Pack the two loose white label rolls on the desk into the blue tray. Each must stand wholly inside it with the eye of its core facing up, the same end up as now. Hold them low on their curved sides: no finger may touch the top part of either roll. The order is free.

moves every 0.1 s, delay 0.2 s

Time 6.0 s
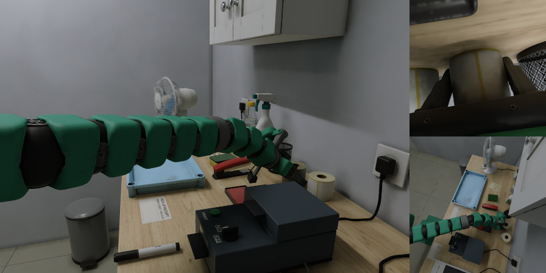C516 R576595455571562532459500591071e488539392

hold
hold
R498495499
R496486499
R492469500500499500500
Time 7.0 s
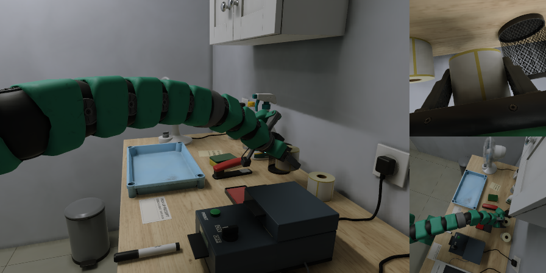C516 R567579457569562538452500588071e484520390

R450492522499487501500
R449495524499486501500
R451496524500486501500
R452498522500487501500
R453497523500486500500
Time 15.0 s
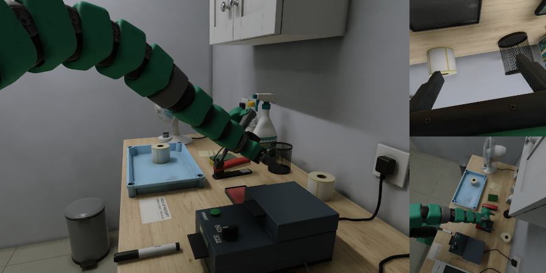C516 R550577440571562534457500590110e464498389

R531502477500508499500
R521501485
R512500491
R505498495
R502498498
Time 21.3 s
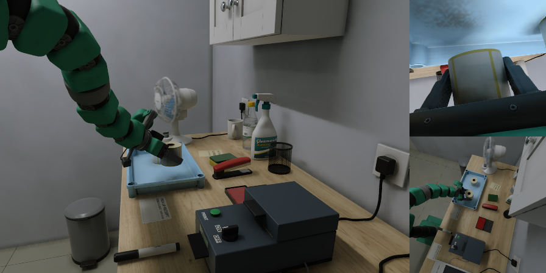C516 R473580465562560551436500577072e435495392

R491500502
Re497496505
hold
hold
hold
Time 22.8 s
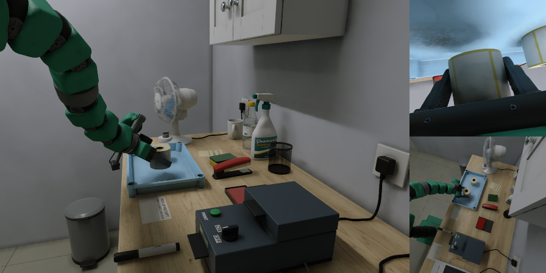C516 R465585468561561551436500577072e429496397

R499517499
R499512499
R499507499
R499504500
hold
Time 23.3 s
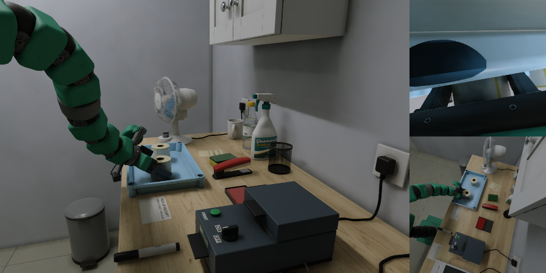C516 R465594468561561551436500577072e428503400

hold
R500499500500500500500
hold
hold
hold
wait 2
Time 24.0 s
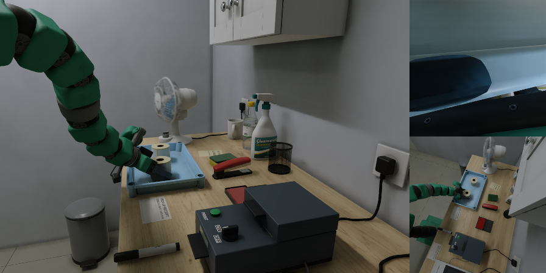C516 R465594468562560551436500577072e428504401

hold
hold
R500499500500500500538
R500500500500500501500
R500501499
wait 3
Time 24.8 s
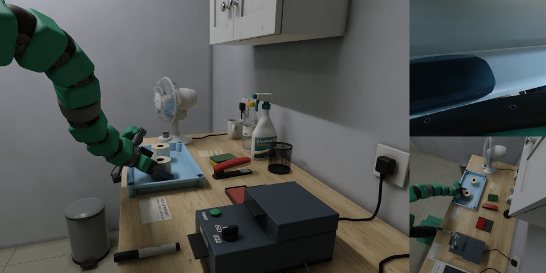C516 R465595468561560551436500577109e428504401

hold
R499498500
R499496499
R497492498
R494485495
R488472491
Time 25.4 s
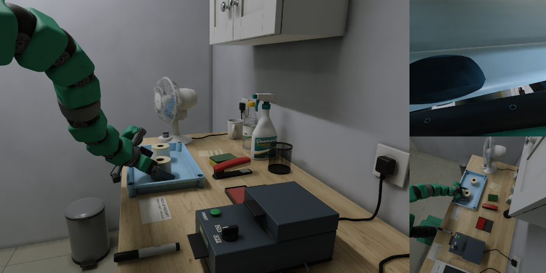C516 R464594468561560551436500577110e429504400

R485460487
R483455484
R479455483e495466477
R479457482e494468476
R479463482e493473479
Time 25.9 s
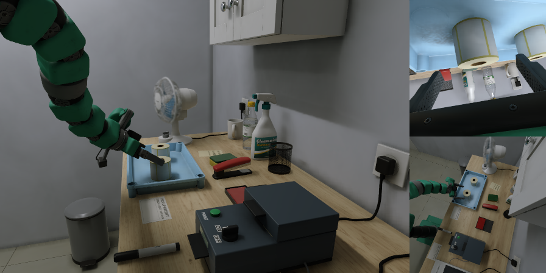C516 R456576461561560551436499577110e428490392

R484473488
R491484492
R496492497
hold
R500499500
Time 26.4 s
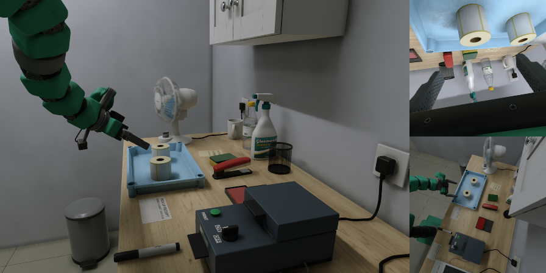C516 R448561454561560551436499577110e425478382

hold
hold
hold
hold
hold
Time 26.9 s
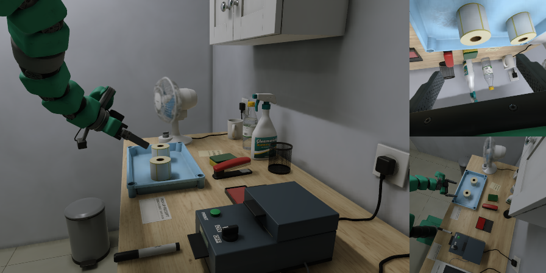C516 R448561454561560551436500577110e425477382

hold
hold
hold
hold
hold
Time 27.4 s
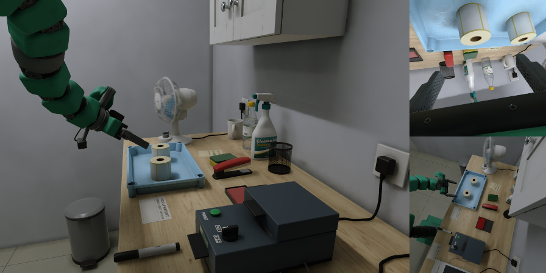C516 R448561454561560551436500577110e425477382

done
